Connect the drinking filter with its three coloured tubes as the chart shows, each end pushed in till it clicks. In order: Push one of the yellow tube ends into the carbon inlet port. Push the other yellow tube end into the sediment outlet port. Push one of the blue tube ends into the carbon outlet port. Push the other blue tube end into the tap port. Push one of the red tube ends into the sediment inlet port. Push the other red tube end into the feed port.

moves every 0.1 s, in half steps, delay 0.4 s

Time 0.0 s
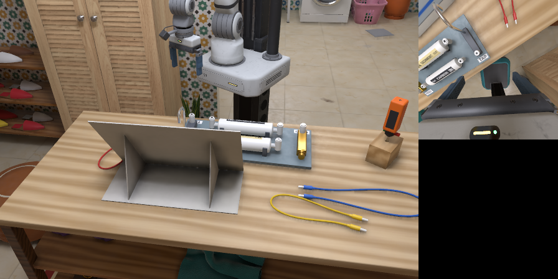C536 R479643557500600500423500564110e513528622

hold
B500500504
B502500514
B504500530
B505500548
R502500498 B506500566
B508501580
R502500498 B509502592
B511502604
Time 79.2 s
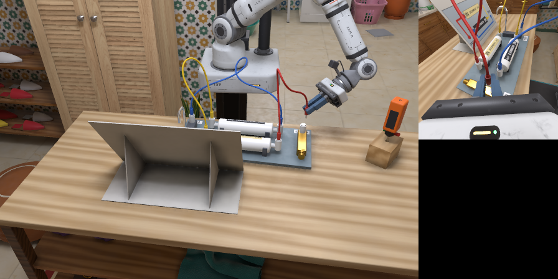C536 R581667517417550474472503596011e582566572

hold
hold
hold
hold
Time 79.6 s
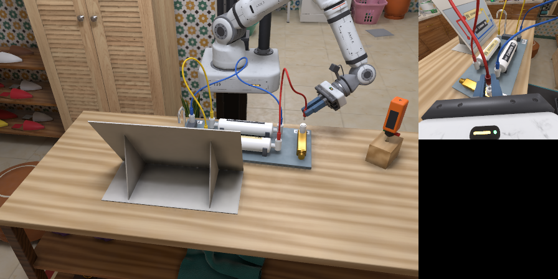C536 R580669519415546473471501596011e585569571

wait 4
R500506500502500498500
R498514498502500496500
R498518498
R500518500
R502516500
R500514500
R498514500
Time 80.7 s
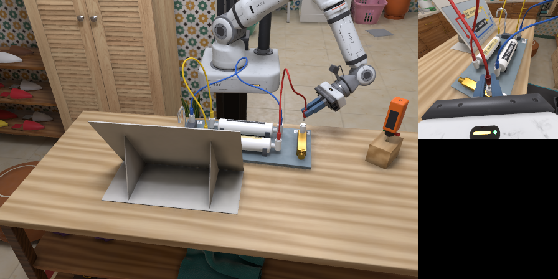C536 R580671519416548474471500596011e585570571

R500514500
R500516500
R500520500
R500522500
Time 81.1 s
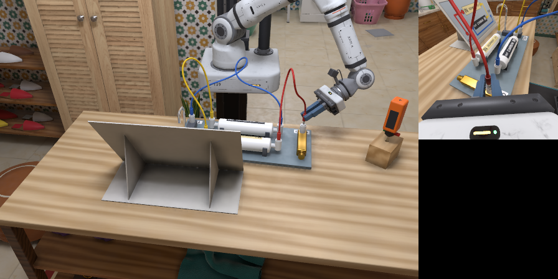C536 R580674519416548474471500596011e586572570

R500524500
R500522500
hold
hold
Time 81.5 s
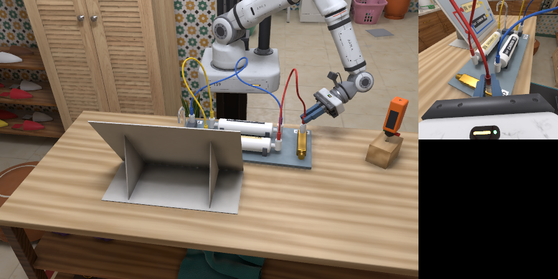C536 R580677519416548474471500596011e587574569

R500508500
R500500500
hold
R500498500502500498500
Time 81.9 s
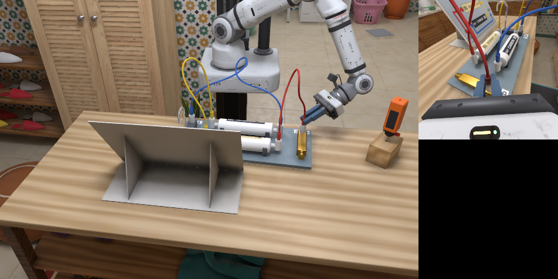C536 R580678519416547474471501596011e588575569

hold
hold
R500498500500500500519
hold
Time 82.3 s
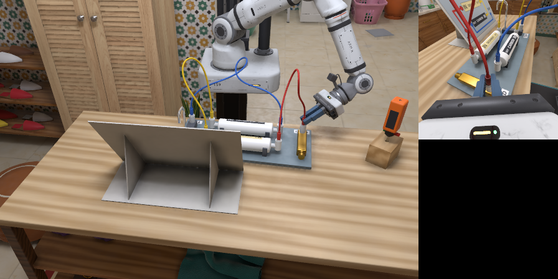C536 R580678519416548474471500596011e588575569

hold
hold
hold
hold
R504500502500498500500
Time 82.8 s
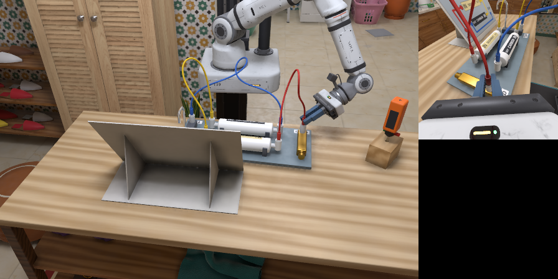C536 R580678519416548474471500596017e588574569

R520494506498496498500
R544486512496490496500
R572474520494486492500
R594466526492482488500
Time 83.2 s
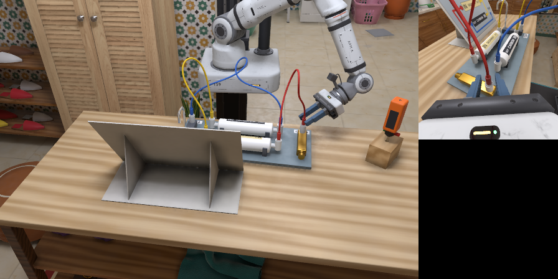C536 R580678519416548474471500596030e587574569

R604462528492480486500
R604460530492480484500
R604456530492482484500
R598456528492484484500
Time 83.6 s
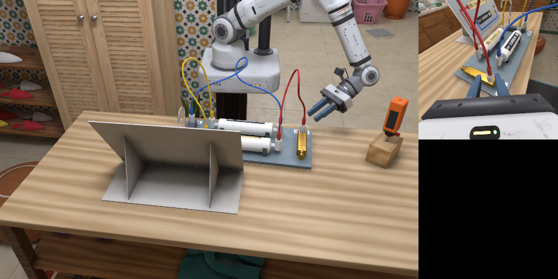C536 R591674521420550467464504593030e590573573

R582464524494488486500
R558472518496490488500
R530484510
R510494502498498498500
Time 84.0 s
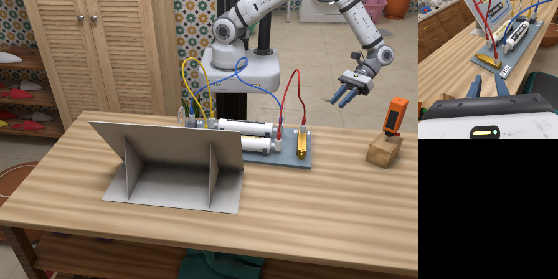C536 R612666527431556454452514587030e593568584

hold
hold
hold
hold
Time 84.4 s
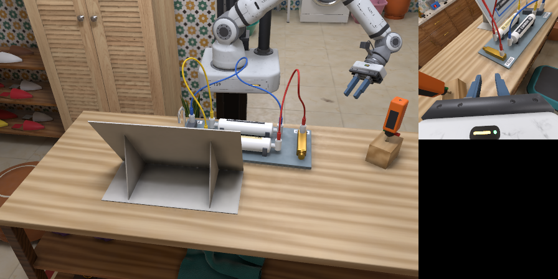C536 R623661530438559448449519584030e594566590

R500500500
hold
hold
hold
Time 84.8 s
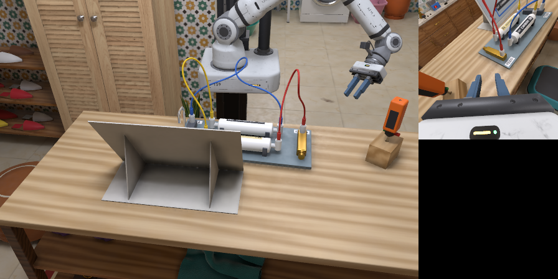C536 R622661530438559448449520584030e594567590

hold
hold
hold
hold
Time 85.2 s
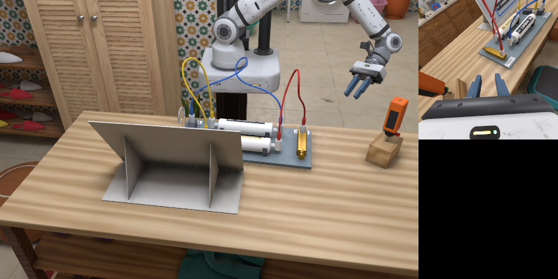C536 R623661530438559448449520584030e594567590

done
